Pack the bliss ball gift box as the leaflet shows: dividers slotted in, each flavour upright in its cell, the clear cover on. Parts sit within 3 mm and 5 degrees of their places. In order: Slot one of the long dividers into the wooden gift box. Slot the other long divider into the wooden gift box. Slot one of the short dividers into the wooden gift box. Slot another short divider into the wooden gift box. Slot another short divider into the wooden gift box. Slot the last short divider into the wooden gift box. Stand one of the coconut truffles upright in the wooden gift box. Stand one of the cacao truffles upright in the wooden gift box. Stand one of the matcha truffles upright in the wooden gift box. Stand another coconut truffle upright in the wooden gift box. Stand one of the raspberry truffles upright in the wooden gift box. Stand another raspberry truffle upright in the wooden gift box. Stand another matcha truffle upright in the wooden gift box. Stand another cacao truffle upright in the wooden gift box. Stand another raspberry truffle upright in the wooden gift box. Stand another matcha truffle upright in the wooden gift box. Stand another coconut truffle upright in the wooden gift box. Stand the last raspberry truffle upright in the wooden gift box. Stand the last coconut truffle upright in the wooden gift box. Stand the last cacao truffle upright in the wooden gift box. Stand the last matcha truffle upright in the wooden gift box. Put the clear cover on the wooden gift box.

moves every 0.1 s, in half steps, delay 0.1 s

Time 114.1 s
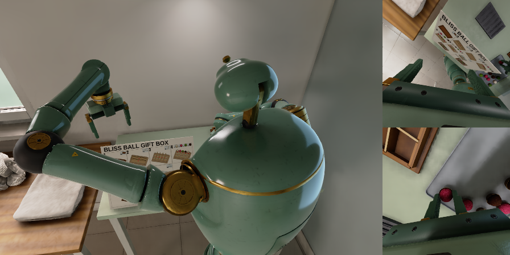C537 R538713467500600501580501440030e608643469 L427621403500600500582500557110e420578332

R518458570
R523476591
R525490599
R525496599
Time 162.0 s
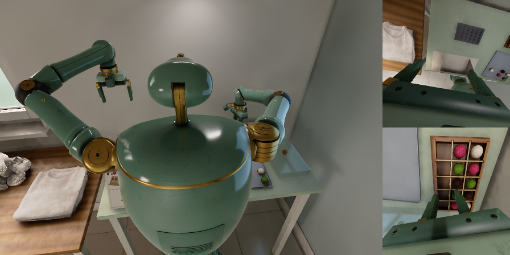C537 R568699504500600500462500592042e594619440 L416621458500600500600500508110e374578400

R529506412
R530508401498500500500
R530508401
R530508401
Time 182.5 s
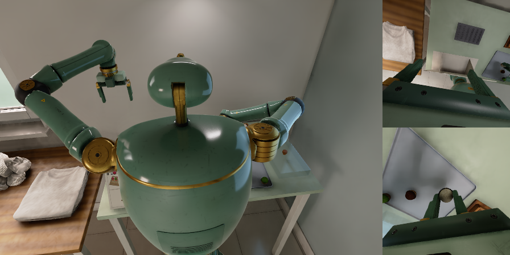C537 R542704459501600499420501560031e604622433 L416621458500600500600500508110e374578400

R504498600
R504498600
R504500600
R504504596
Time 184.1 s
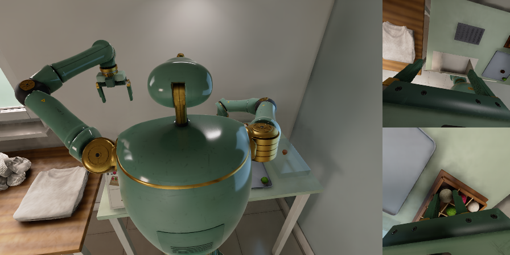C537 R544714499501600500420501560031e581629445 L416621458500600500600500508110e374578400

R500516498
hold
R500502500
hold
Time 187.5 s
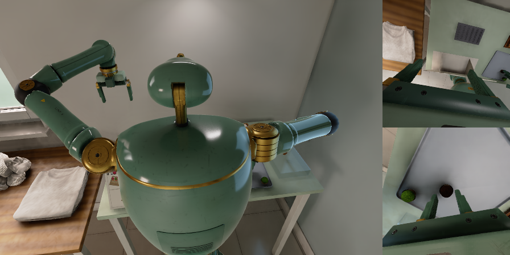C537 R570716438500600500420500561042e624623408 L416621458500600500600500508110e374578400

R500514500
hold
hold
R500498500500500500486
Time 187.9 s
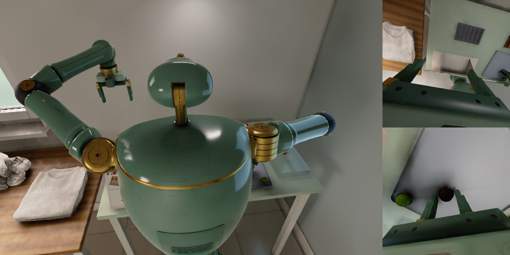C537 R570720438500600500420500561042e623625409 L416621458500600500600500508110e374578400

hold
hold
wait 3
R500482498
R500462500
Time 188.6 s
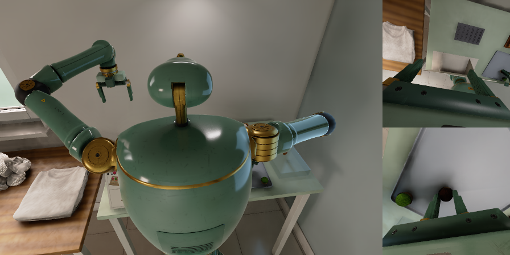C537 R570720438500600500420500561031e623625409 L416621458500600500600500508110e374578400

R500444502
R496434510
R489444546
R479464584498500498500e471482560
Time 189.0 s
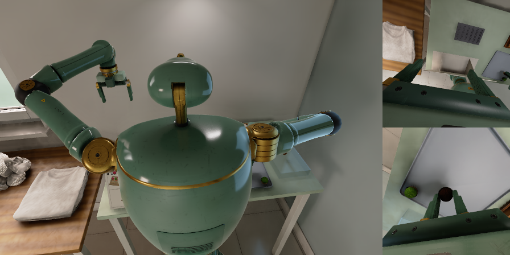C537 R570709439500600500420500561031e625621406 L416621458500600500600500508110e374578400

R474482602
R474492608
R476498606
R476498604
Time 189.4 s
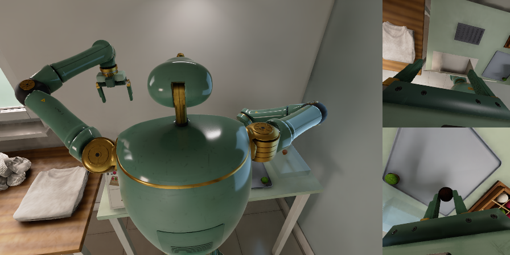C537 R565704460501600499420502560031e617619420 L416621458500600500600500508110e374578400

R474498606502498502500
R474500606
R476504604
R478508598
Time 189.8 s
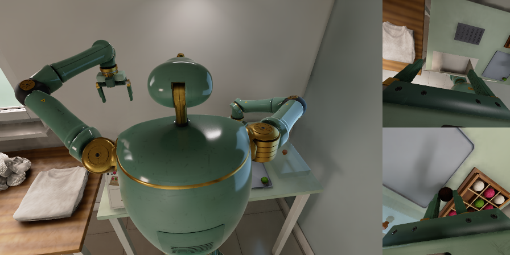C537 R559704483500600499420501560031e603620434 L416621458500600500600500508110e374578400

R483518574
R491526546
R496518522
hold
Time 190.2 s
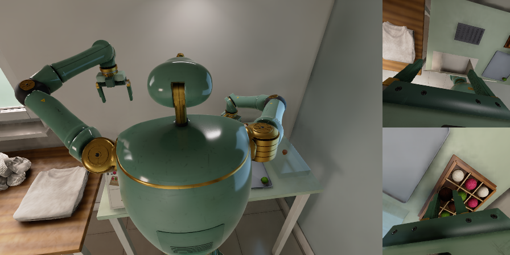C537 R555708500500600498420501560031e589625443 L416621458500600500600500508110e374578400

R502500500
hold
hold
hold
R500514500
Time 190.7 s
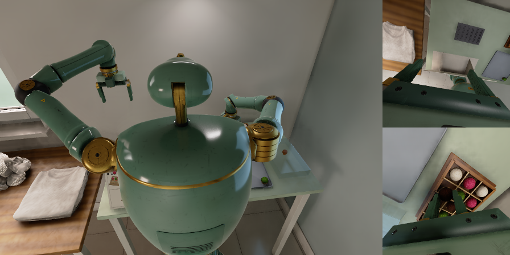C537 R555709501501600499420501560031e588625443 L416621458500600500600500508110e374578400

R500528502502500500500
R500532500
R500530500
R500524500502500500500
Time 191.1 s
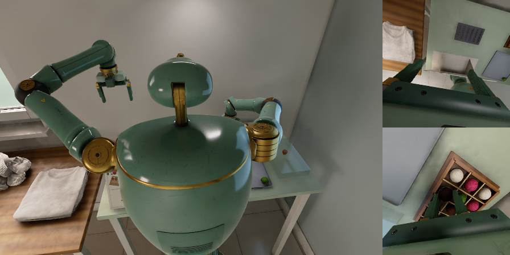C537 R555714501501600500420500560031e586628443 L416621458500600500600500508110e374578400

R500516500
R500508500
R500502498
hold
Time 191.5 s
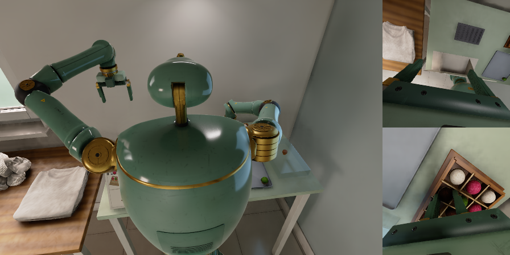C537 R555717501501600501420500560031e585631443 L416621458500600500600500508110e374578400

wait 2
R500500496
hold
R498500496500500502507
hold
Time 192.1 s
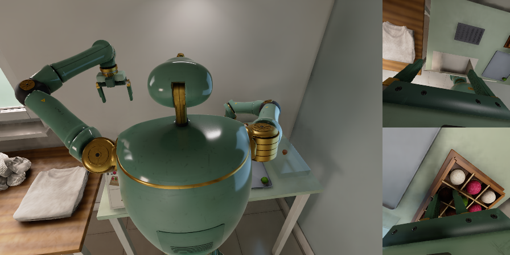C537 R555717501500600501420500560033e586631443 L416621458500600500600500508110e374578400

R502498496500500500504
R502484498
R502468498
R512458484
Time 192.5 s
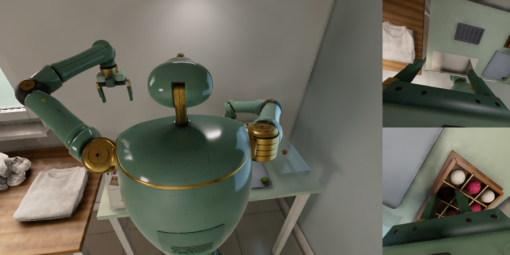C537 R555715501500600501420500560042e587630443 L416621458500600500600500508110e374578400

R527460466498500502500
R545472443
R561486425
R567494417
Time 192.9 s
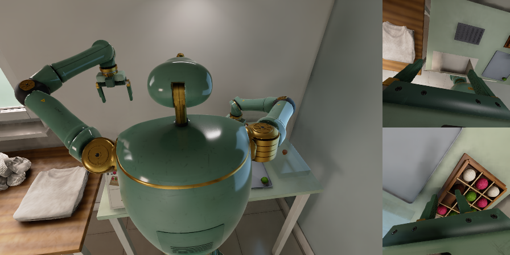C537 R563708492499600501420499560042e597624438 L416621458500600500600500508110e374578400

R567498413
R561498411
R556500407
R550502403
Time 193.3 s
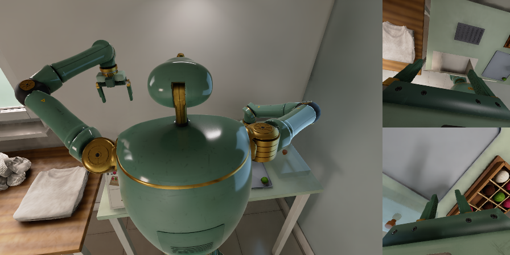C537 R576707473499600501420499560042e615621423 L416621458500600500600500508110e374578400

R542502399
R534502397
R528500396
R520500394
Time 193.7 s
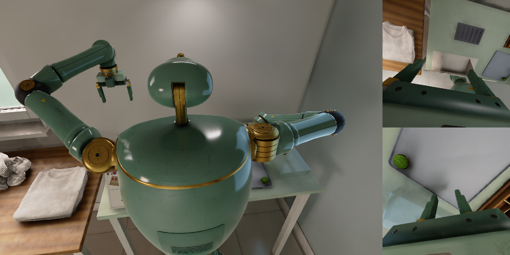C537 R585707451499600501420499560042e626619404 L416621458500600500600500508110e374578400

R516502394498502498500
R514508396
R512514402
R509522426
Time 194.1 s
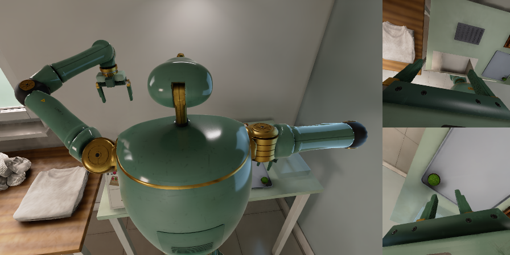C537 R589708428500600501420499560042e632618384 L416621458500600500600500508110e374578400

R505528456
R502520482
R500506496
hold
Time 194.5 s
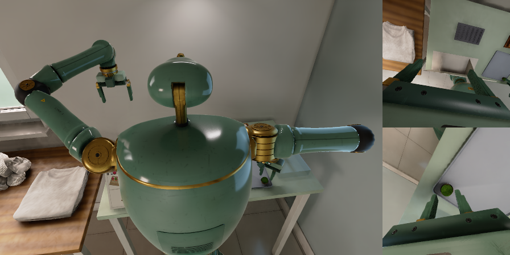C537 R589713419500600500420499560042e632617378 L416621458500600500600500508110e374578400

hold
R500516502
R502532504
R502534502
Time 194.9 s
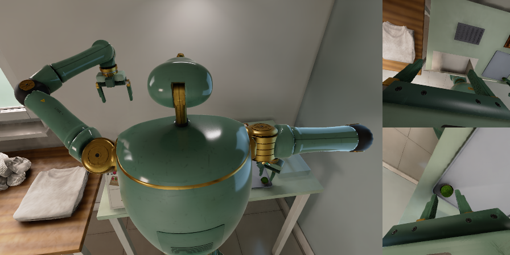C537 R589715420500600500420500560042e632617379 L416621458500600500600500508110e374578400

R500524500
R498512500
hold
hold
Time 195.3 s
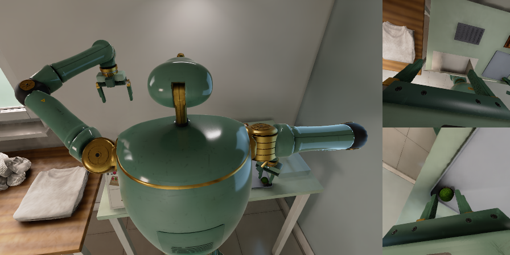C537 R589720420500600500420500560042e632619383 L416621458500600500600500508110e374578400

R502500498500500500486
hold
hold
hold
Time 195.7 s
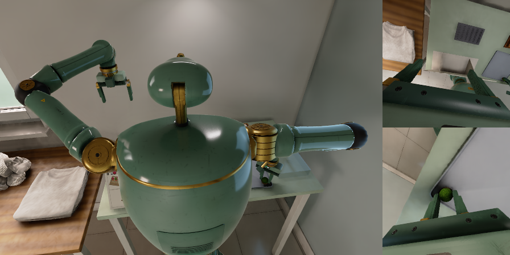C537 R590720420500600500420500560031e632619383 L416621458500600500600500508110e374578400

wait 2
R500482500
R498462500
R498444500
R496436510
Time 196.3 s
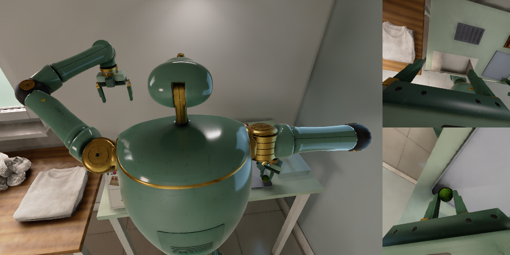C537 R589714420500600500420500560031e632617380 L416621458500600500600500508110e374578400

R489446544
R479464580
R472480600
R470492605
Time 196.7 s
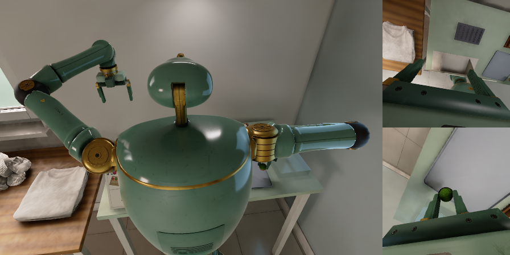C537 R586704432500600500420500560031e632617383 L416621458500600500600500508110e374578400

R472498602
R472498602e468506593
R472498602e461498591
R472496602e457502583
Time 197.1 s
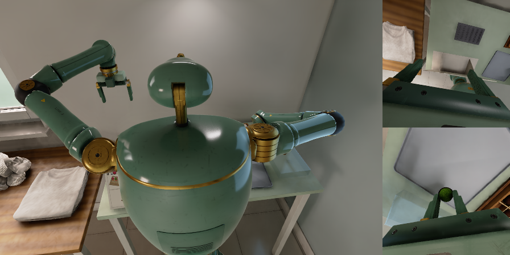C537 R580704455500600500420500560031e626620404 L416621458500600500600500508110e374578400

R472498602
R472498602
R472498602
R472500602504500500500
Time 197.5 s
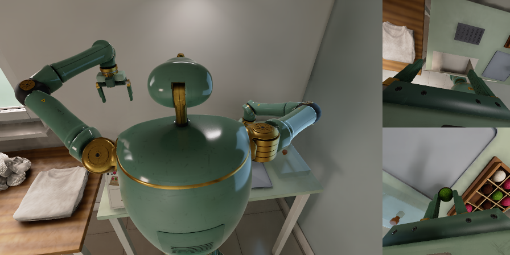C537 R574704478500600499420500560031e615621422 L416621458500600500600500508110e374578400

R474504600
R476510594502498500500
R481520570
R489526544
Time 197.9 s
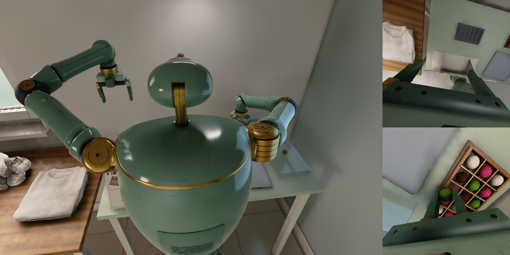C537 R568706499499600499420500560031e599624437 L416621458500600500600500508110e374578400

R496518518
R502506504
hold
hold
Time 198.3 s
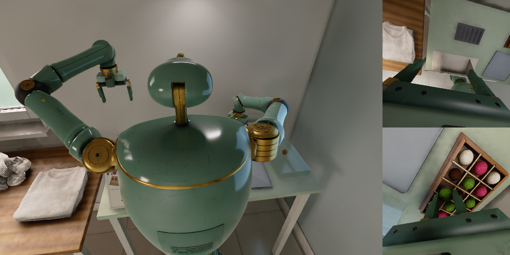C537 R567709503500600500420500560031e592627441 L416621458500600500600500508110e374578400

hold
hold
R502500498
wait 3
R498514498
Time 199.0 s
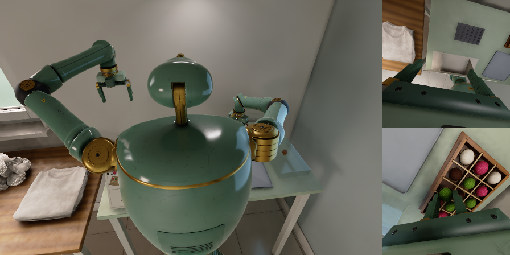C537 R567709503500600500420500560031e592627440 L416621458500600500600500508110e374578400

R498526496
R498530496
R500528500
R500522500
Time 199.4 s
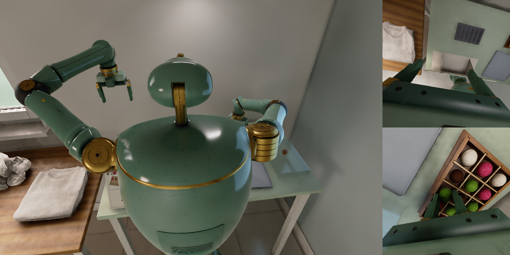C537 R567714503500600500420500560031e591630441 L416621458500600500600500508110e374578400

R500514500502500498500
R500508498
hold
hold
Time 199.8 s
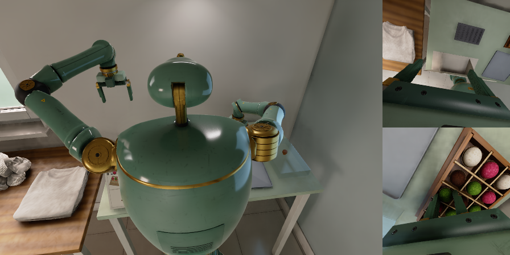C537 R567717503501600501420500560031e590632441 L416621458500600500600500508110e374578400

R500500498500500502510
R500500498500500502507
hold
hold
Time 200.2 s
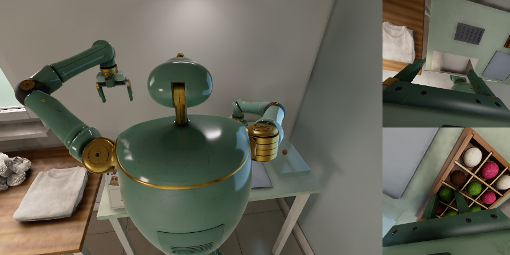C537 R567717503500600501420500560038e590632441 L416621458500600500600500508110e374578400

R500492500
R500476500
R500454500
R500434498
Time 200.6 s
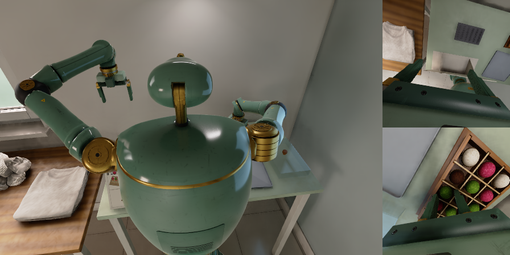C537 R567714503500600501420500560038e591631441 L416621458500600500600500508110e374578400

R500430498498502500500
R500438498
R500456498498500502500
R500480500
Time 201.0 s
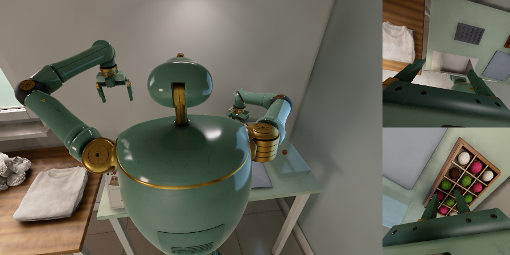C537 R567700502500600501420500560038e595623440 L416621458500600500600500508110e374578400

hold
hold
hold
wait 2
B499496507
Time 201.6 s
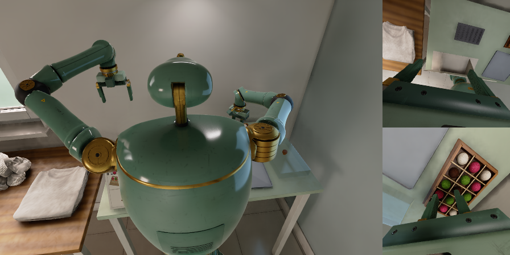C537 R567699503499600500420500560038e595621440 L416621458500600500600500508110e374578400

B496489519
B493481531
B490473543
B489466553
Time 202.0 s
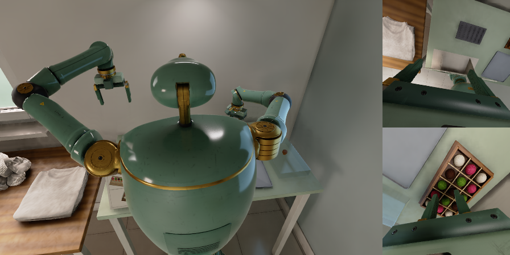C537 R563699505499600500417500556038e595622444 L415621452500600499599500513110e377578392

B488461561
B487458567
B486457570
B486456570
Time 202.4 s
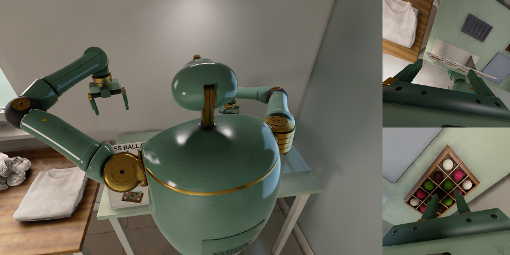C537 R553699512499600500408500540038e595622457 L417621433500600500595500531110e390578367

B486457568
B487461563
R500500500 B489465555
B490471546
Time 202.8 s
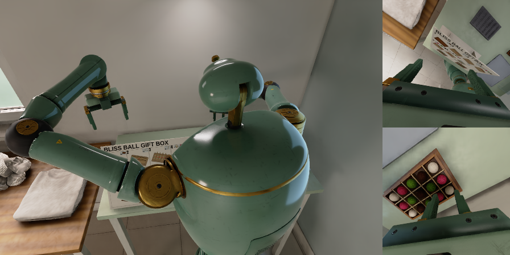C537 R539699517499600500402499520038e591621472 L423621412500600500587500550110e409578341

B492479535
B495486522
hold
hold
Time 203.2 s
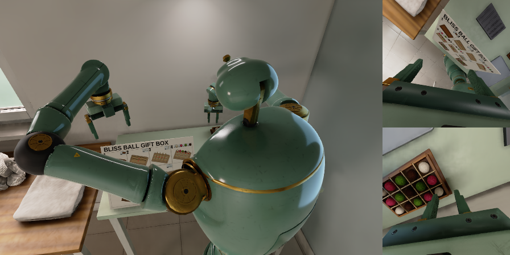C537 R532699518499600500400500509038e589621480 L427621401500600500580500559110e422578330

hold
hold
hold
hold
